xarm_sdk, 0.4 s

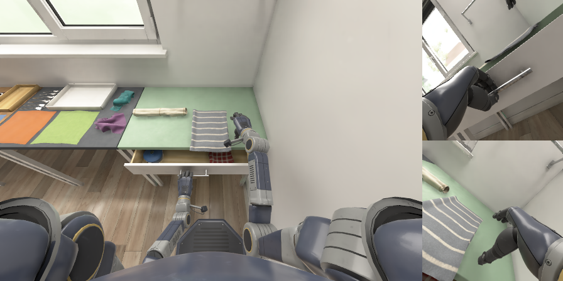R 592 -123 930, 49 9 -87, 86 15 50, 96, tips 15 -12 123, 21 104 125, 4 106 126, -12 107 122, -28 104 102. L 412 118 711, 74 0 -67, -67 1 -74, 6, tips 16 -37 123, 21 -58 124, 4 -59 124, -13 -59 122, -27 -58 109. Base. Head 0 54. Camera 106 0 1496, 58 0 -81, 0 -100 0
right.set_servo_cartesian([592.4, -122.6, 930.4, 150.2, -0.1, 99.8])
right.set_gripper_position(850)
right.move_thumb(15.1, -11.8, 123.0)
right.move_index(20.7, 104.0, 124.8)
right.move_middle(4.0, 106.4, 125.6)
right.move_ring(-12.3, 106.7, 121.8)
right.move_little(-27.9, 104.2, 102.2)
left.set_servo_cartesian([412.1, 117.6, 711.1, -132.1, 0.2, -90.3])
left.set_gripper_position(54)
left.move_thumb(15.7, -37.3, 122.8)
left.move_index(21.3, -58.2, 124.1)
left.move_middle(4.1, -58.6, 124.5)
left.move_ring(-13.1, -58.6, 122.0)
left.move_little(-27.4, -57.7, 109.4)
base.move(0.0, 0.0, 0.0)
head.move(0.0, 54.3)

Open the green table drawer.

right.set_servo_cartesian([592.4, -122.5, 930.5, 150.2, -0.1, 99.8])
right.move_thumb(15.2, -12.0, 122.9)
right.move_index(20.3, 105.6, 123.9)
right.move_middle(4.2, 106.6, 125.7)
right.move_ring(-12.2, 106.9, 121.7)
right.move_little(-27.8, 104.0, 102.0)
left.set_servo_cartesian([410.5, 118.4, 711.4, -132.2, 0.0, -90.1])
left.set_gripper_position(0)
left.move_thumb(18.5, -61.4, 111.9)
left.move_index(20.4, -45.3, 118.9)
left.move_middle(4.0, -52.0, 121.6)
left.move_ring(-12.3, -51.8, 119.2)
left.move_little(-27.3, -57.6, 109.4)
base.move(-30.0, 0.0, 0.0)
